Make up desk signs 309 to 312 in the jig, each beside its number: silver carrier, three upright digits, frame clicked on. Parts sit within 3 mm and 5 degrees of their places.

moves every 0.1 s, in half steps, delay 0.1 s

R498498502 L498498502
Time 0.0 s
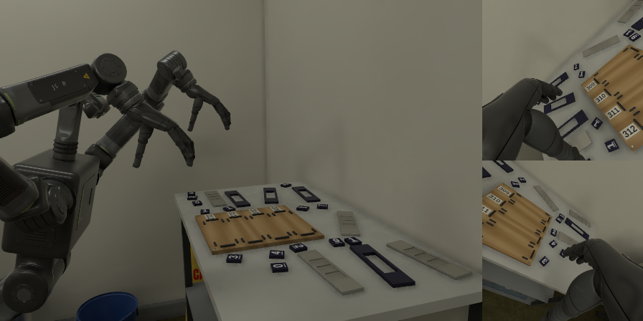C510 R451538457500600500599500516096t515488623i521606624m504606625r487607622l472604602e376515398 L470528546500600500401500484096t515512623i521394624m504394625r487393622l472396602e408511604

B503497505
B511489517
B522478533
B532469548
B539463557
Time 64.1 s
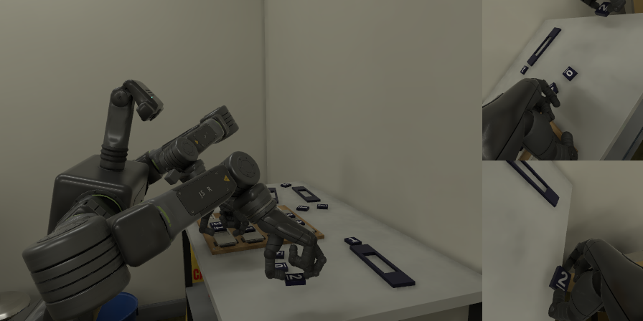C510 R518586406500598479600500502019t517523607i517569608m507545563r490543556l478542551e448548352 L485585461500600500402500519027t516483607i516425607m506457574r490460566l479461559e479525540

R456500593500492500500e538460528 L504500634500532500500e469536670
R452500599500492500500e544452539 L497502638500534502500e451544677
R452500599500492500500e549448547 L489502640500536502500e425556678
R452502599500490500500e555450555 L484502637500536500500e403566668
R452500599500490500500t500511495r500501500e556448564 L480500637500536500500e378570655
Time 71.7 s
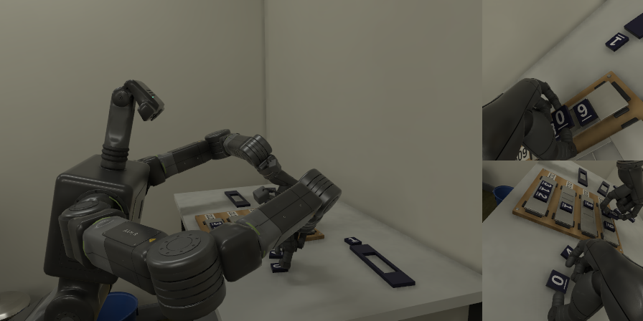C510 R516595444479598499492500600027t516518607i516576608m507543574r490540566l479539559e476561369 L532591511499600500403499474019t517477607i517431608m506455562r490458556l478458551e476546578

hold
hold
L498498502
hold
L498498504
R498496506 L496498506
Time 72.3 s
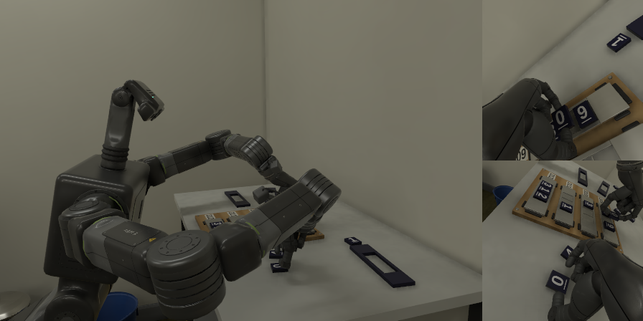C510 R516595445479598499492500600027t516518607i516576608m507543574r490540566l479539559e476561369 L533591511500600500404500473019t517477607i517431608m506455562r490458556l478458551e477546577

hold
hold
hold
R498516502t500503500i500497500 L498510502
R498530502i500497499r500500499 L498524504500502502500
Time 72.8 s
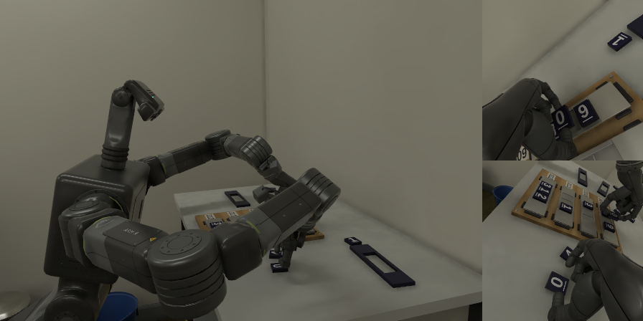C510 R516595445479598499492500600027t516518607i516576608m507543574r490540566l479539559e476560369 L533591511500600500404500473019t517477607i517431608m506455562r490458556l478458551e476546578

R496534502t500502500i500498500r499500500 L498528504
R498524500498500500500t500502500i500498500r500500499 L498518504
Rt501505499i501494499m500500498r500500498l500501498 L496508502
R498502502t500499500i500499500m500500501r500500501l500500501
Rt500498500r500500501l500500501
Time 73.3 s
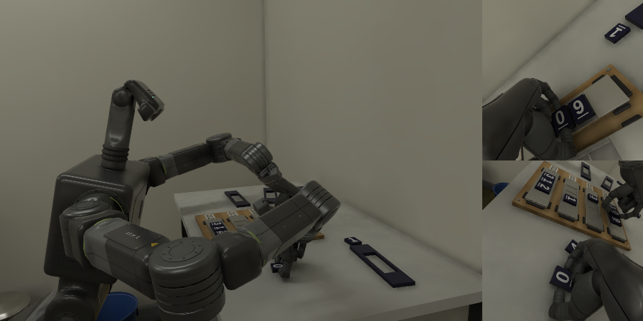C510 R516601445479598498492500600019t517523606i517570607m507543573r490540565l479539558e476563369 L532596512499600500403499474019t517477607i517431608m506455562r490458556l478458551e477549579

hold
hold
Rt501505500i501495500 Lt500494498i501506498
Rt501505500 Lt499500500i500501500
Ri501495500 L498496500t500501500i500499500
Rt500502500i500495500 Lt500502500i500498500
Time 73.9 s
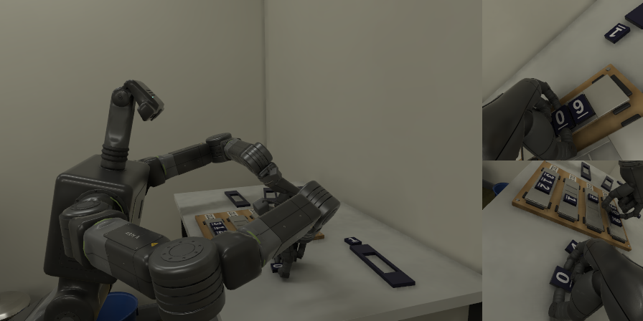C510 R516601445479598498492500600017t517524606i517568607m506543575r490540566l479539559e476563369 L532596512499600500403499474020t517478607i517431608m506455562r490458556l478458551e477549579

Rt500499499i500498499m500500499 Lt500503500i500498500
Rt500504498i501495498m500500497r500500498l500501498 Lt500503500i500497500
Rt500509497i501492496r500500497l501500497 Lt499504500i499495500m500501504r500500503l501502502
Rm500500497r500500497l501500497 L498498502t499502499m500502507r500501504l501503503
Rt501511497i502489496m500500497r500500497l501501498 Lm500501509r501503504l500502505
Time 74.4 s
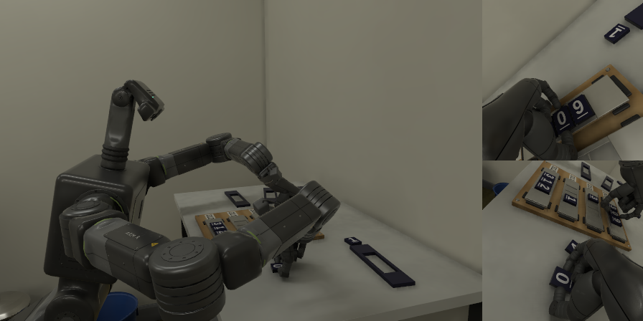C510 R516601445479598498492500600015t517525606i517566607m507543572r490540564l479539558e476563369 L532596511499600500403499474026t517482607i517426608m506456563r490458557l478459551e477549579

Rm500500497r500500497l501501498 Li500499499r500501505
Rt501511496m500500497r500500497l500500498 Lm500499504r500500504
Rm500500497r500500497l500500498 Lr500499503l501500502
L498492502m500500502r500500502
Ri502488495m500500497r500501497l500501498 L498482502m500500501r500500502l501500502
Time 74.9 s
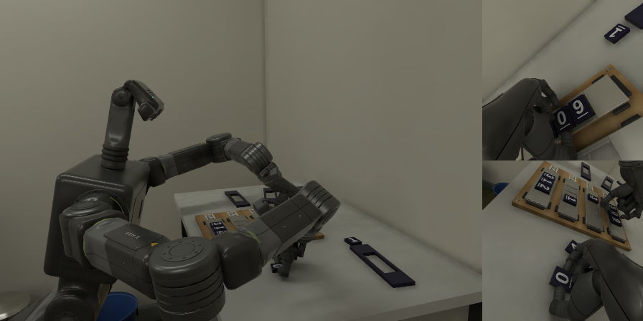C510 R516601445479598498492500600014t517526607i518566608m507543567r490540560l479540554e476563369 L532596512499600500403499474028t516483606i516424607m506456573r490460564l478461557e477549579

R496490502 L500470504500502498500l500500502
R496474502 L501462510500506498500
R498452506500506500500m500501498r499501499l500501499 L507464524496512500500
R499438512500518500500 L512474541494522500500e471504544
R500440526500542500500e489468491 L518486561490532499500e458516562
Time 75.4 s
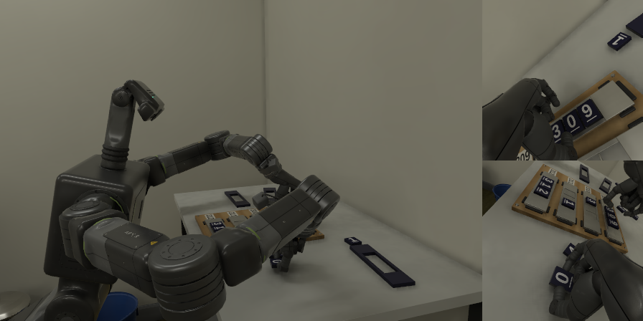C510 R515597445479598498494500600014t517526607i518566608m507544564r490541557l478541552e476562369 L533589513500600499402500478028t516483606i516424607m506457574r490460566l478461559e475547581

R499460542500568500500m500501499r500501499e479468483 L522494573488542499500e450528571
R499478552500586500500 L525496580486544499500e450538567
R497490554500590500500 L525500578488544499500e457538553
R497494554500588500500e490460499 L524498574488542499500e466530538
R497498552502584500500e503456514 L522502569490540501500
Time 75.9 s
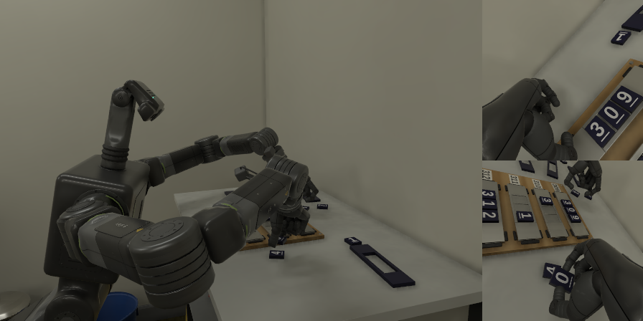C510 R516588456482598509549501587015t517526607i518566608m507545562r490542556l478542551e472554366 L539588530498599490401499512028t516483606i516424607m506457574r490460566l478461559e463554597

R497496550502582498500 L522504565490538501500
R497498550500582500500 L520514559492534502500
R499496550500584500500e538438566 L517520551492528502500
R499498554500588500500e546428591 L512524539494522502500
R498498558500594498500e553428617 L509524525498516502500
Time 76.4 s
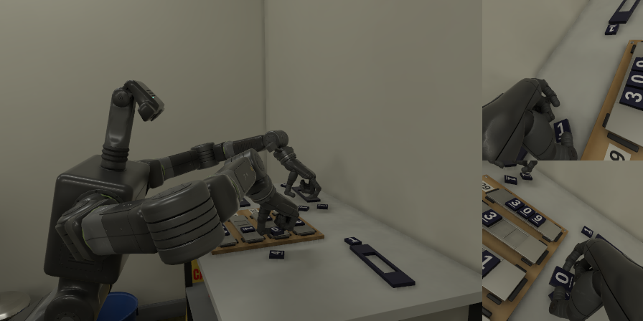C510 R516588469492598519594501534015t517526607i518566608m507545562r490542556l478542551e476541374 L545591546492598483409500541028t516483606i516424607m506457574r490460566l478461559e460561601

R496496562502598498500e555438648 L503516512500510500500
R496498562502602500500e548450661
R498498564500602500500e533458672 L498500502
R498498564500602500500
R496502564500600500500 L498496498
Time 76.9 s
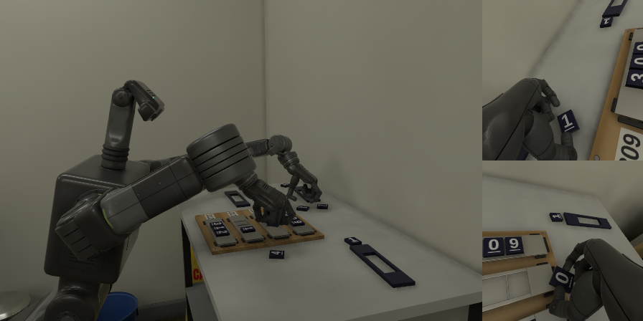C510 R517588484509598518588501452015t517526607i518566608m507545562r490542556l478542551e488526410 L546595550490598482413500549028t516483606i516424607m506457574r490460566l478461559e460563601

R496508560500594500500e501508652
R497512550500580498500e500526622
R498510534500556498500e505536580
R497508516500532500500
R500502504
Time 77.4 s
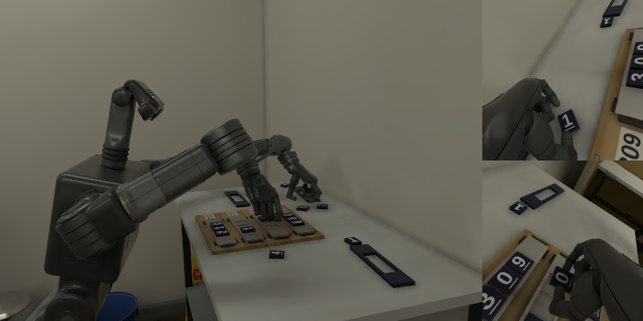C510 R517590498520598507533500406015t517526607i518566608m507545562r490542556l478542551e490529443 L546595550490598482412500548028t516483606i516424607m506457574r490460566l478461559e460563601

hold
hold
hold
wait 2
R498498496 L498498496
R498498494 L498496494
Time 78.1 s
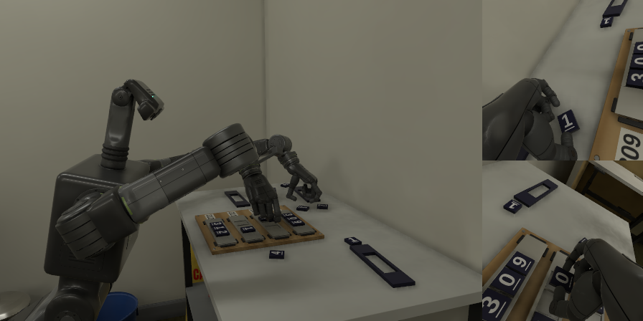C510 R517591499520598505528500404015t517526607i518566608m507545562r490542556l478542551e490531445 L546595550490598482412500548028t516483606i516424607m506457574r490460566l478461559e460563600

hold
hold
hold
R498512498502502500500e512524499 L498514498
R496524496e518540497 L498530498
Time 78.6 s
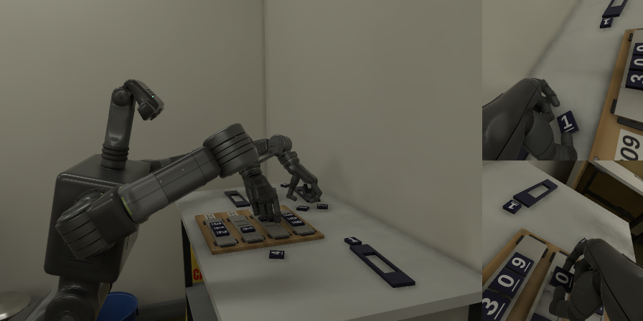C510 R517591498520598506527500404015t517526607i518566608m507545562r490542556l478542551e490531445 L546595549490598482412500548028t516483606i516424607m506457574r490460566l478461559e460563600

R498528496e516538499 L498534500
R498518498e508520502 L498524500
R498506498 L498506498
R496502498
L498498498500500500500
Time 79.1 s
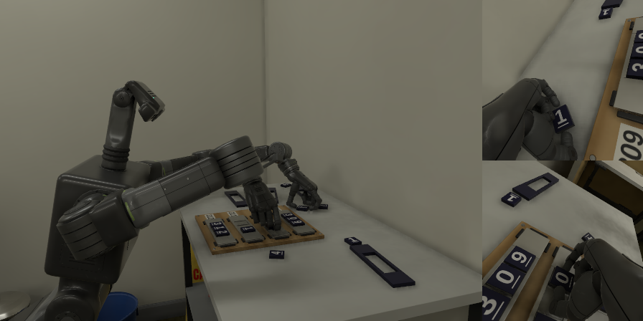C510 R517596498520598506527501404015t518526607i518566608m507545562r490542556l478542551e493537444 L546601549490598482412500548028t516483606i516424607m506457574r490460566l478461559e460566601

hold
L498498498
Rt500505498i501494497 Lt501495500i501505500
Rt500500499i500499500
Rt500499500i500501500 Li501505500
Rt500498500i500502500 Lt500498500i500505500
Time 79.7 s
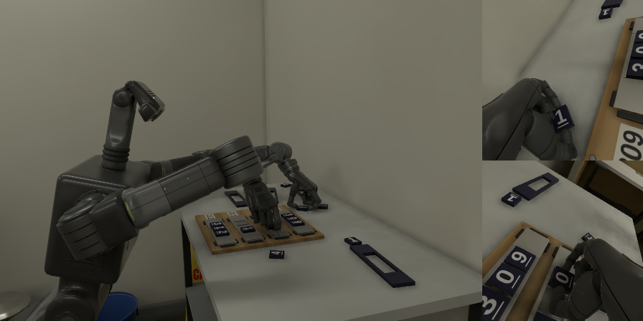C510 R517596498520598506527501404016t517526606i518567608m507545562r490542556l478542551e493537444 L546601549490598482412500548021t517479606i517428607m506457574r490460566l478461559e460566601

Rt500497500i500502500 Lt499500500i500502500
Rt500497500i500503500 Lt500499499i500503499m500500499r500500499
Rt498492500i498509499m500499504r500500503l501498502 Lt500494498i501506497m500500497r500500497l501500497
Rt497488507i497515505m500498507r500499504l501498503 Lt501491497i502509496
Rt498491506i497515507m500499508r500497504l501498504 Lt501492498m500500497r500500497
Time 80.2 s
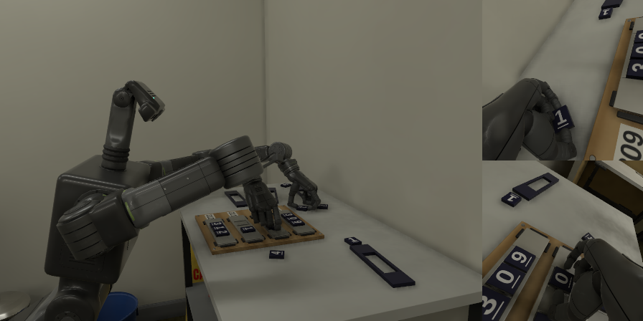C510 R517596498520598506527501404026t516518607i517574608m507544565r490542558l479540552e493537444 L546601549490598482412500548019t516478606i517431607m506456572r490460564l479461558e460566601

Rt499494504i498512507m500500506r500499505l500499505 Lt501489497i502511496m500500497r500500497l501499497
Rt499497502i498511505m500500505r500499505 Lm500500497
Rt500499501i498510504r500500504l500500503 Lm500500497r500500497l500499498
Ri498510503 Li501512496m500500497r500499497l500500498
Ri499510503l500500501
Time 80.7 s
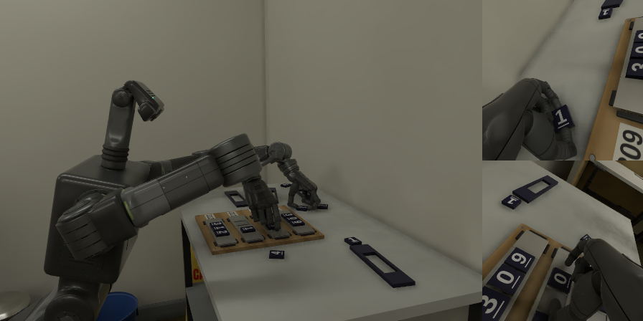C510 R517595498520598505527500404038t515510614i515582614m507543574r490540565l478539558e492536444 L546601549490598482412500548019t517477606i518430607m506456567r490460560l479460554e460566601

R500504496r500500501 Lm500500497r500499498l500499498
R498496496
R505482490502496502500 L498488498
R517468481502488502500e495476476 L498472498m500499498r499499499l500499499
R538462462502470502500i500496499e487450449 L494450494500498500500
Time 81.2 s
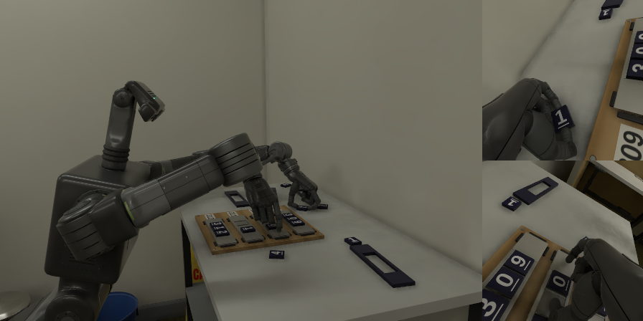C510 R518593497519598505529500404042t515511614i514591616m507543574r490540566l478539559e492536444 L546601549489598482412499548019t517477607i517431608m506456564r490458557l478459552e460566601

R566470438500450506500i501493498e483440421 L487434485500494500500
R589486415496432508500i501493498e493468391 L472444464500482500500
R602492406494424508500e500498376 L458458439500470500500
R604498404492420507500e504528370 L439480416500458500500
R604498404492420507500 L426490401500448500500
